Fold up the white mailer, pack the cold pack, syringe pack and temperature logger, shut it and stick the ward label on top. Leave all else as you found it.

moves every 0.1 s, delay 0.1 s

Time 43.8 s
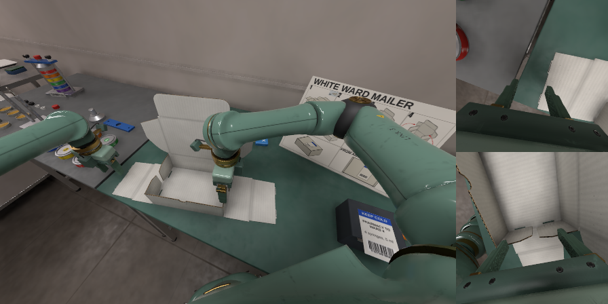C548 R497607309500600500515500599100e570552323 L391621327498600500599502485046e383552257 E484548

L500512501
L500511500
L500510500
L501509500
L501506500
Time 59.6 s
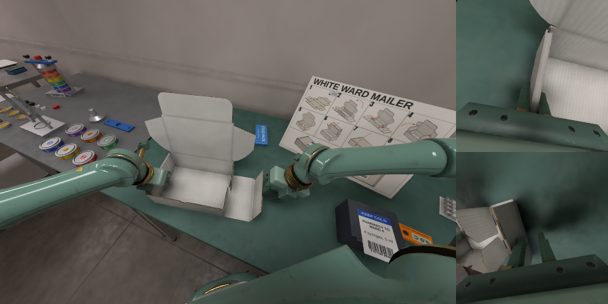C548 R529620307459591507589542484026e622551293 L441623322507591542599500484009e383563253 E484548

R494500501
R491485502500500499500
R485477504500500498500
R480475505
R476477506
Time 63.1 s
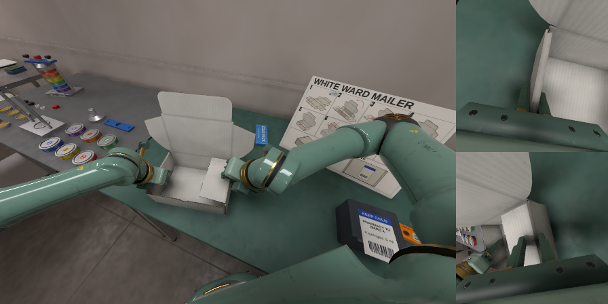C548 R498604314457580542583553486026e591558316 L441623323506591542599500484009e383563253 E484548

hold
hold
hold
R499502500499500496500
R498504500498500491500
R498505501498500489500
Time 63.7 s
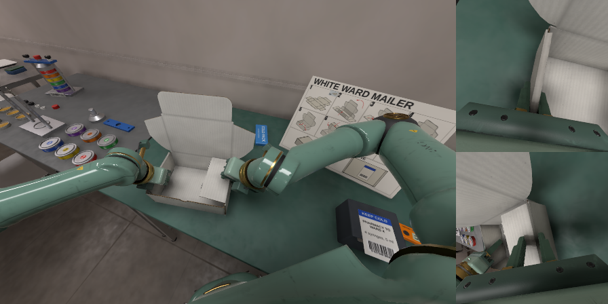C548 R498605314459581542585551485026e590558316 L440623323506591542599500484009e383563253 E484548

R499506501498500489500
R499507501498500490500
R500508501499500491500
R500508500499501491500
R500508500499501491500
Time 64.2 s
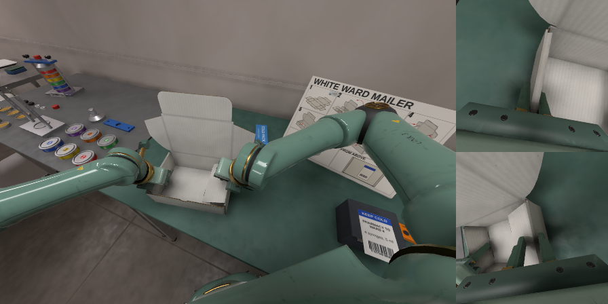C548 R498607314474588540593534484026e579554321 L440623323506591542599500484009e383563254 E484548

R500507501500500493500
R501508501500500494500
R501508500499501494500
R500507500500500494500
R500506500500500496500
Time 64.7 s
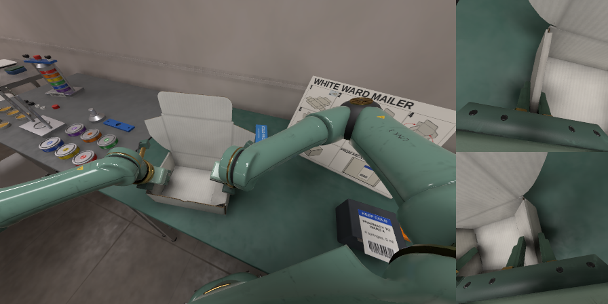C548 R498611314487591540596522483026e572553323 L441623323506591542599500484009e383563253 E484548

hold
R501502500500500499500
hold
hold
R501506500500500496500
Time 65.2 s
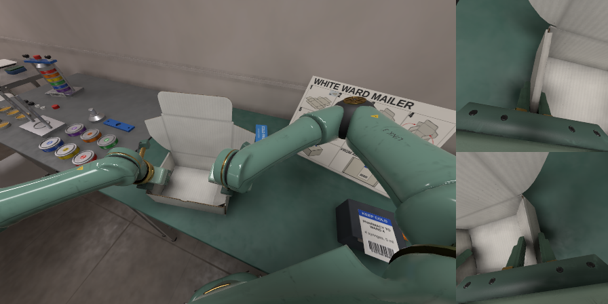C548 R498612314490591540597518483026e569553323 L441623323506591542599500484009e383563253 E484548

R502512501500501492500
R503516501500501490500
R503518500500500490500
R504519499499500491500
R504517499499500493500
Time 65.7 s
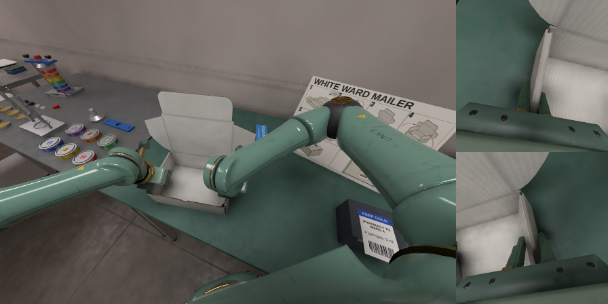C548 R498617315501591541598506483027e562553324 L441623323506591542599500484009e384563254 E484548

R505510499499500495500
R507504499
hold
hold
hold
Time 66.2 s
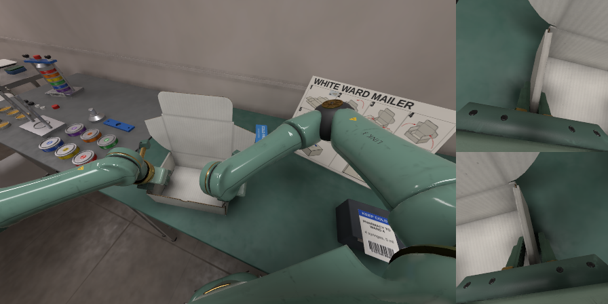C548 R500622314507591541599500483027e560555323 L441623323506591542599500484009e384563254 E484548

hold
R502501500500500499500
hold
hold
hold
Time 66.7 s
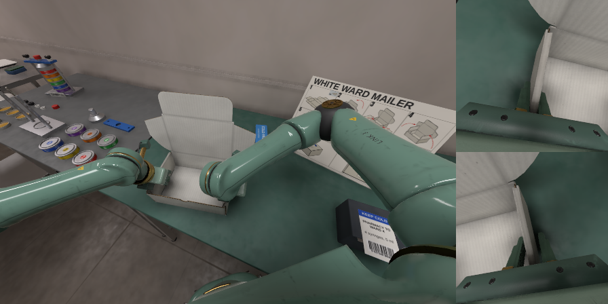C548 R500622314508591541599499483026e560554323 L441623323506591542599500484009e384563254 E484548

hold
R501500500501500499495e495486503
R502501500e489475504
R502501500501501500495e492480503
R502502500e496491501
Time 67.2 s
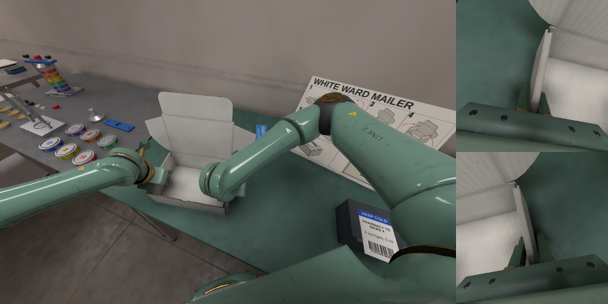C548 R500622314508591542599499483018e557548324 L441623323507591542599500484009e384563254 E484548

R502502500500500499495
hold
R503501500500500499496
hold
R502501500500500499497
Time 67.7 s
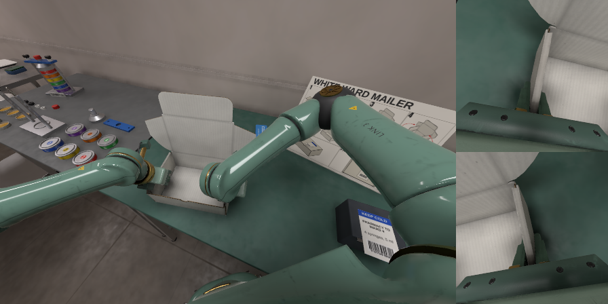C548 R500622314508591541599500483011e556547324 L441623323507591542599500484009e384563254 E484548

hold
R502501501500501499497
hold
hold
R502506501
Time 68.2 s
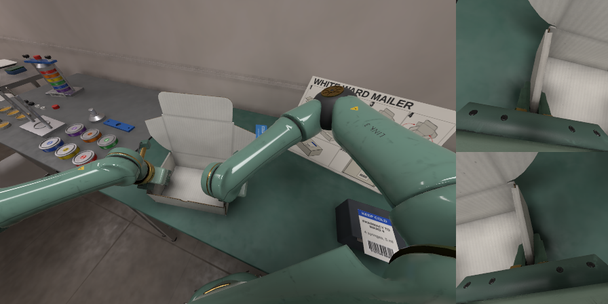C548 R500622314507591541599500484009e557547324 L441623323507591542599500484009e384563254 E484548

R501510500
R502514501
R502518501
hold
R502516501
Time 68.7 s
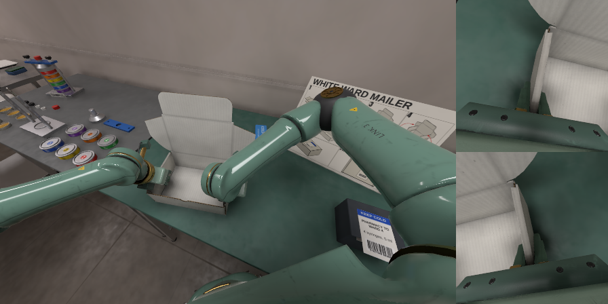C548 R500623315506591541599501484009e557548325 L441623323506591542599500484009e383563254 E484548

R502510501
R502504501
R501503501
hold
hold
R501501501
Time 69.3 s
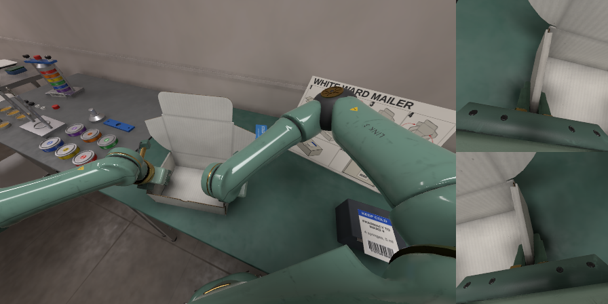C548 R500623314506591541599500484009e557548324 L441623323507591542599500484009e383563254 E484548

R502500501
hold
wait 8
R500500500500500500500
hold
hold
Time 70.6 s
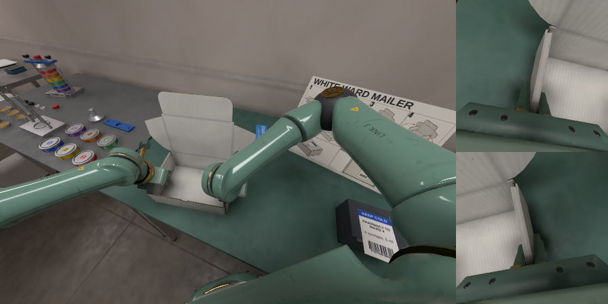C548 R500623314506591541599501484009e557548324 L441623323507591542599500484009e383563254 E484548

hold
R500499500500500500505
hold
hold
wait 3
R501501500500500499496
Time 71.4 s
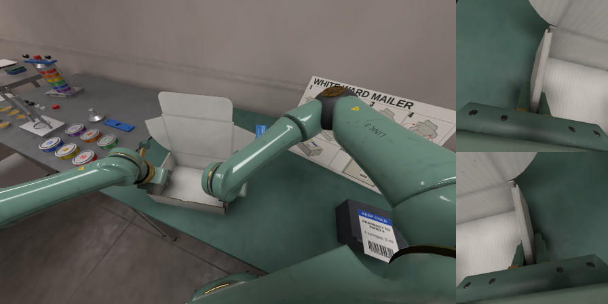C548 R500622314506591541599501484014e558547324 L441623323507591542599500484009e383563254 E484548

hold
hold
R500501500501501500500
hold
hold
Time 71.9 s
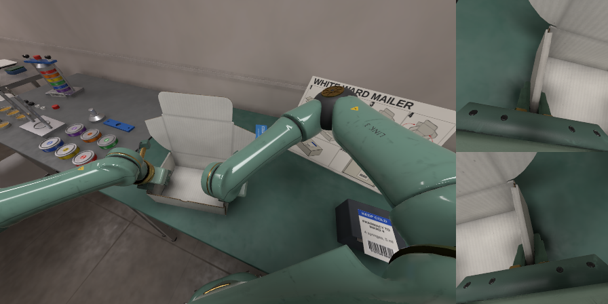C548 R500622314506591541599501484010e557547324 L441623323507591542599500484009e383563254 E484548

R502506500500501498500
R502510501501501498500
R502513501501501498500
R503515501
R503514501
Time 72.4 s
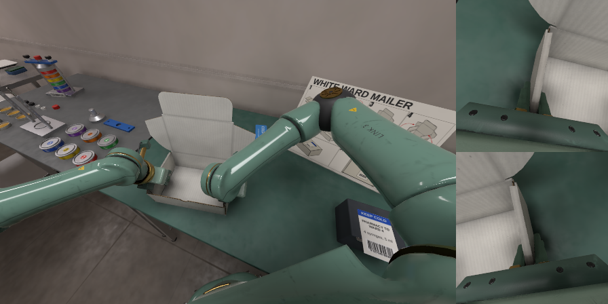C548 R500624315507591540599500483010e557548325 L441623323506591542599500484009e383563254 E484548

R503512501502501498497
R503506502
R503500502
R502499502503501498495
hold
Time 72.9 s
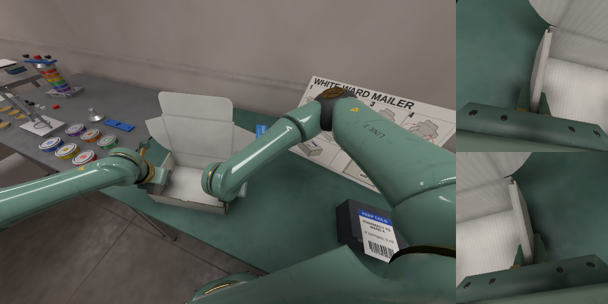C548 R500623314507592539599500483009e558548324 L441623323507591542599500484009e384563254 E484548

hold
L499502499499500500500
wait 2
R502502502503501498508
R502503502
R503507502
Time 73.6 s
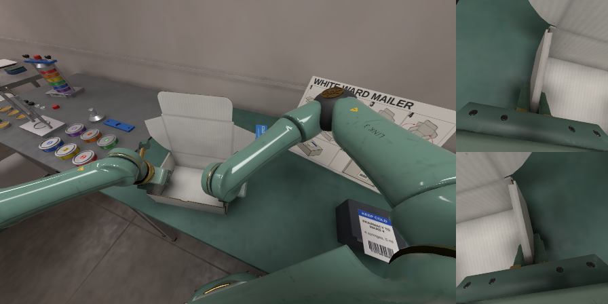C548 R500623314506592540599500483009e558548324 L441623323506590542599500484009e383563253 E484548

R503510502
R503513502
R503515502503501497500
R503516502
R503514502503501497508
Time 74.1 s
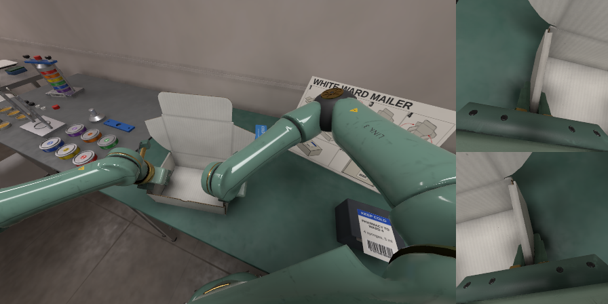C548 R500624315506592539599500483010e557548325 L441623323506591542599500484009e383563254 E484548

R503508502
R503501502
R502500502
hold
R502501501
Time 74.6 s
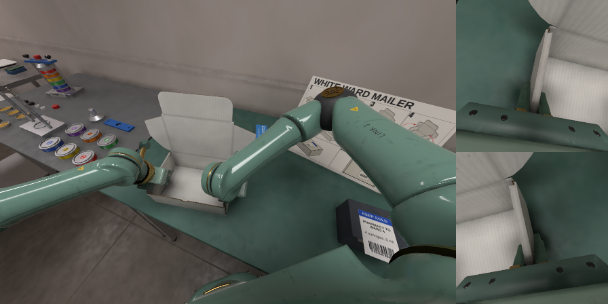C548 R500623314507592540599500484010e557548324 L441623323506591542599500484009e383563254 E484548

hold
hold
hold
L500500500500500500500
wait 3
R502500501502501498510 L500500500500500500511
R502499501 L499501500
R501498501
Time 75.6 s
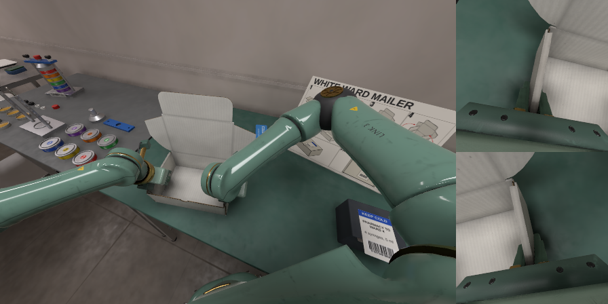C548 R500623314507591540599500483012e557547324 L441623323507591542599500484020e384563253 E484548

R500498501
hold
hold
hold
hold
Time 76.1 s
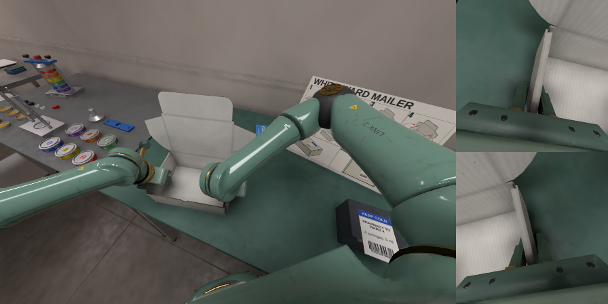C548 R500622314509591542598499483020e556546324 L441623323506591542599500484020e383563253 E484548

hold
R500500500500500500497 L500500500500500500497
R500500500500500500496
hold
R501500500500500500497 L499500500500500500497
hold
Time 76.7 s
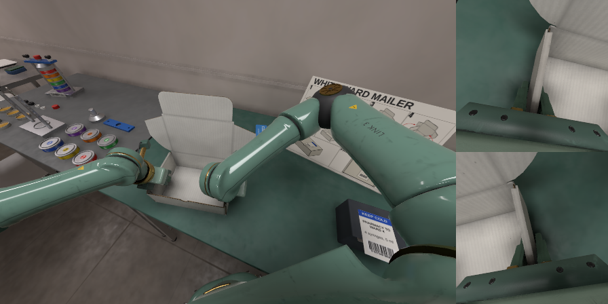C548 R500622315509591542598499483013e556546324 L441623323507591541599500484014e384563254 E484548

R501500499500500500497 L500500500500500500497
hold
L500501499500500500497
hold
R501500500500500499497
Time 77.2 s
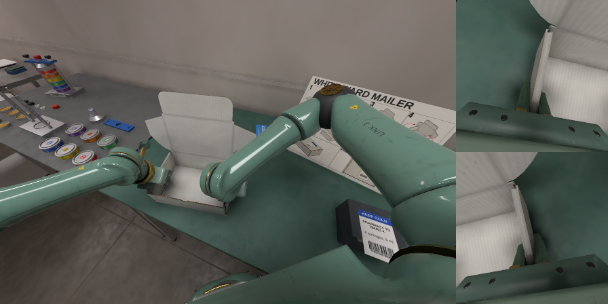C548 R500622314508591542599499483011e556546324 L441623323507591541599500484009e384563254 E484548

R501500500500500499509
R502501500500501499497
R501500500 L499501500500500500496
L499501500500500500497
hold
hold
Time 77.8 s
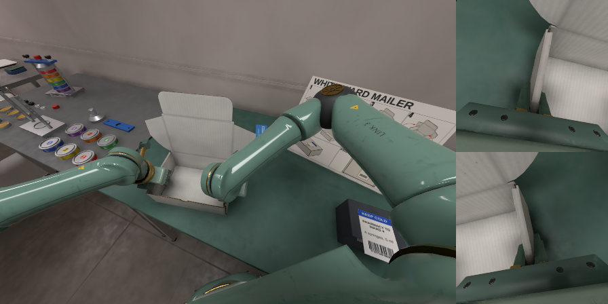C548 R500622314507591542599500484009e557546324 L441623323507591541599500484009e384563254 E484548

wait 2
R502502500499502497504 L498501500501500501504
R503503500 L498502500501500502500
R503503500499501496500 L498502500500500502500
R502503500 L499503500500500502500
hold
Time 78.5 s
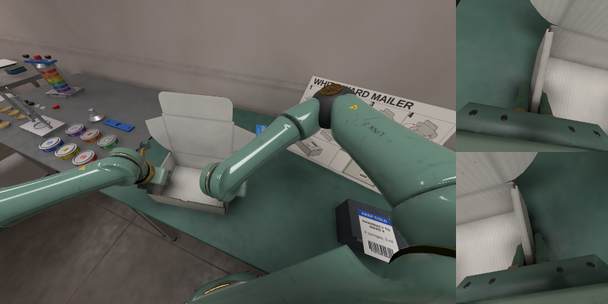C548 R501622314509591541599498483013e556546324 L440623323505591541599502484013e384563254 E484548

R502503500500501498500
L499502500
hold
hold
R502506500 L499505500
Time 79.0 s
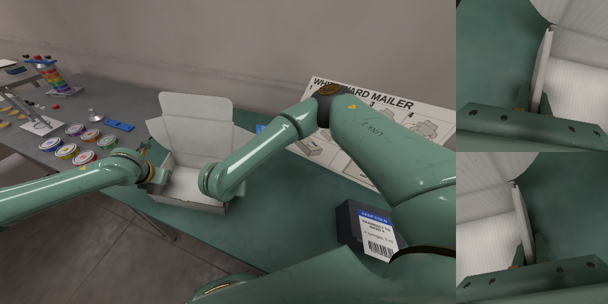C548 R501622314510591541598496483013e555546324 L440623323504591541599503484013e384563254 E484548

R502508500 L499508500
R502510500 L499510500
R503512500 L499512500
R503513500 L499512501
R503513501 L499513501
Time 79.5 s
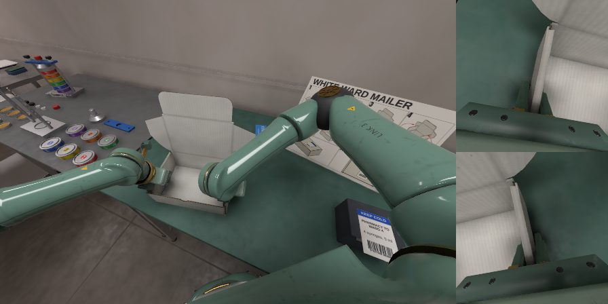C548 R500624315510591540599497483013e555547325 L440624323504591540599502484013e384563255 E484548

hold
hold
hold
hold
L499512502503500500500
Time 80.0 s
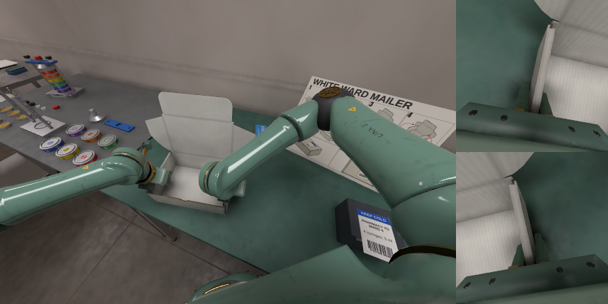C548 R500624315510592538598497483013e556548325 L440625323504592540599503484013e384563255 E484548

R503511502
hold
R503511502
hold
hold
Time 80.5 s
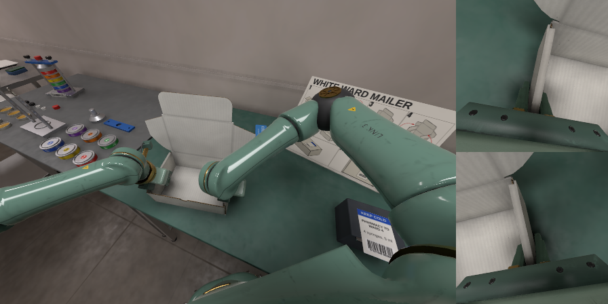C548 R500624315510592538598497483013e556548325 L440625323504592540599503484013e384563255 E484548

hold
hold
hold
hold
R503512502 L499513502
R503513502 L499515502
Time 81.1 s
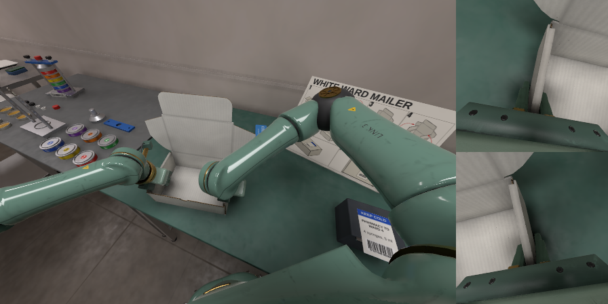C548 R500624315510592538598497483013e556548325 L440625323504592540599503484013e384563255 E484548

R503514502 L499516502
R503515502 L499518502
hold
hold
hold
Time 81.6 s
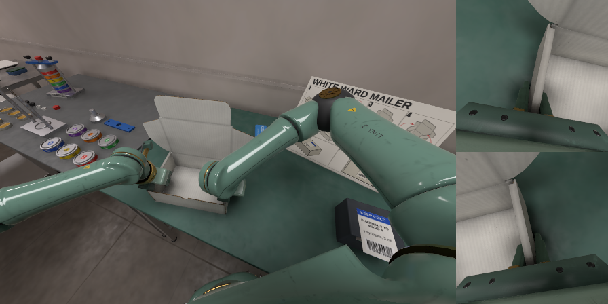C548 R500624315509592537598497483013e556548325 L440625323504592539599503484013e384564256 E484548

hold
R503511503 L499513502
R503506503 L499508502
R503502503 L499503502
R503499503 L499499502
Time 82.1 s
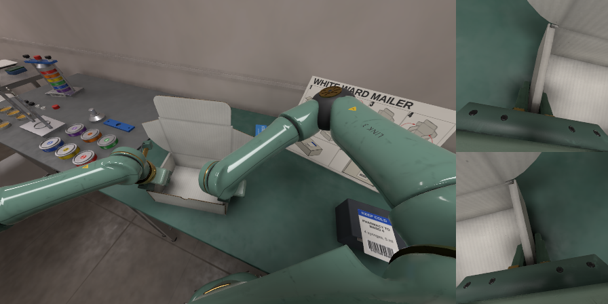C548 R500624314510592537598496483013e556547324 L440624322504592539599503484013e384563255 E484548

R503499502
hold
R502501501 L499501501
hold
R502502501501500499540 L499502501501500501527
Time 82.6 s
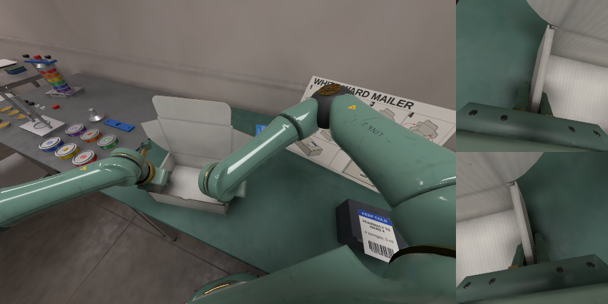C548 R501623314510591540598496483013e555546324 L440624322504591541599503484013e384563254 E484548

R502501501501500499540 L499501501
R502500501501501499540 L499500501
R500498501501501499540 L500498501
R500493501501500499534 L501493500
R499473500499500500500 L501473499499500499500
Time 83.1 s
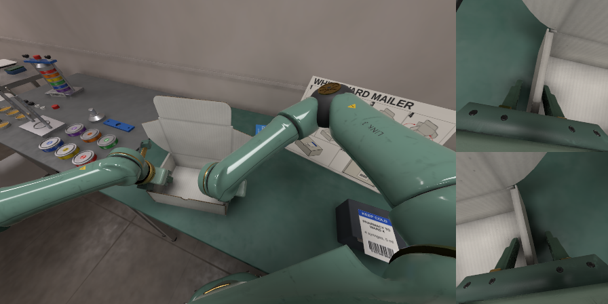C548 R501621314512591541598495483053e555545324 L440622323503591541599504484040e384562254 E484548

R499453498496500502500 L500454498495500500500
R502445497491498503500 L498447493490500501500
R507448496487495504500 L496452487487500501500
R518454496487488502500 L489465476487500501500
R529459496488481500500e553488489 L481478464487501501500
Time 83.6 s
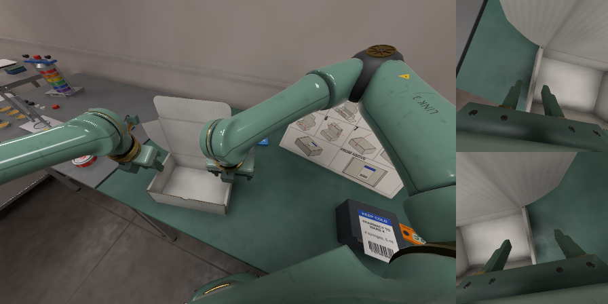C548 R503597313506596528599497489087e564530324 L439600319504596528599501483040e382549257 E484548

R538463495489475499500e560497484 L475487454489502502500
R545466495491471498500e561499478 L472493448490502502500
R548469497492470497500 L471495446490502502500
R549472499491470497500 L471495446490502502500
R549480505491471497500 L471495446490501502500
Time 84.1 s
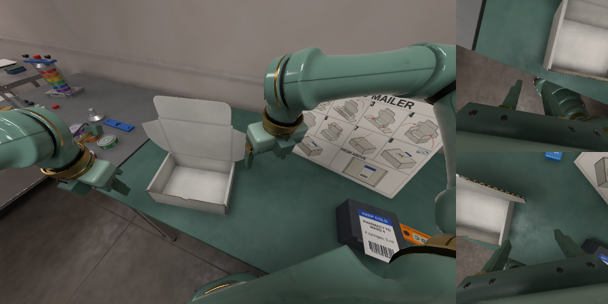C548 R526578313499599512592496539087e596526314 L425593292502599510598500480040e372540241 E484548

R548490512492474497500 L473496450490501502500
R539500523495483498500 L483498468
R527509535 L494499489497501501500
R512517546502507499500 L499500499
R500522553506517500500
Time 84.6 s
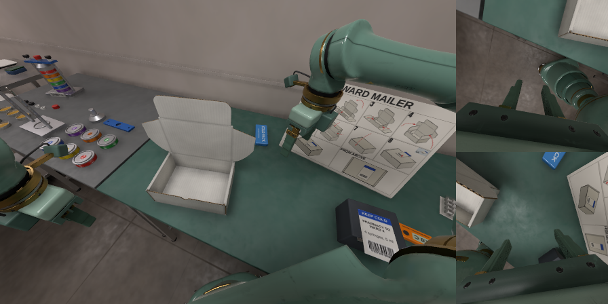C548 R545576326500600503576498565087e615532302 L417592276500600500598500478040e367538223 E484548

R495523554508521501500
R494523554508522502500
R495523555508522502500
R495524556508522502500
R494523556508522502500
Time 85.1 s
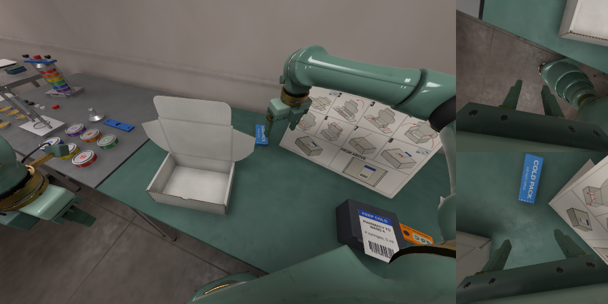C548 R542589355500599515595495530087e606538309 L417592276500600500598500478040e367538224 E484548

R494523555509522503500
R495523555509522503500
R496521552508520502500
R497513532506512501500
R499504510
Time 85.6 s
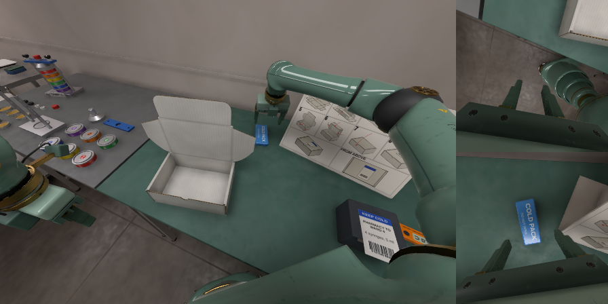C548 R538601383504597525600498491087e590545318 L417592275500600500598500478040e367538224 E484548

R501500501502501500500
hold
R500504501
R499520507
R499537512
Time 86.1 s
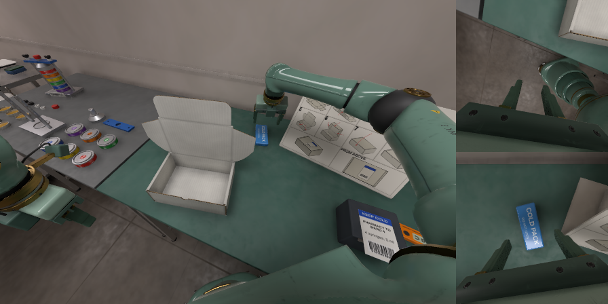C548 R538603385504596527599498490087e589546319 L417592276500600500598500478040e367538224 E484548

R499542514
R500539512501500501500
R501530509
R501521506
R500511503
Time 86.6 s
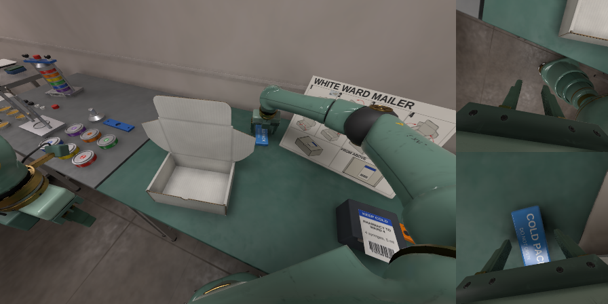C548 R537623391504596527599499489087e581556320 L417592276500600500598500478040e367538224 E484548

hold
hold
hold
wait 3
R501499499
hold
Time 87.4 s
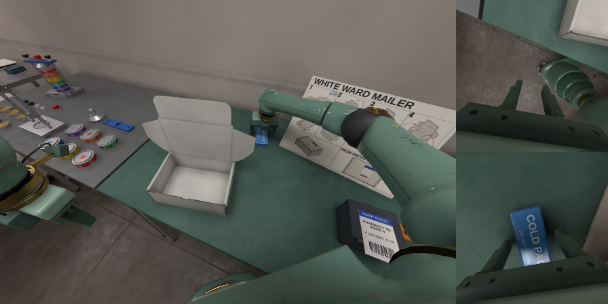C548 R537624392503596528599499490087e580557320 L417592276500600500598500478040e367538224 E484548

hold
hold
R500500499500500500464
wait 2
R500499500
hold
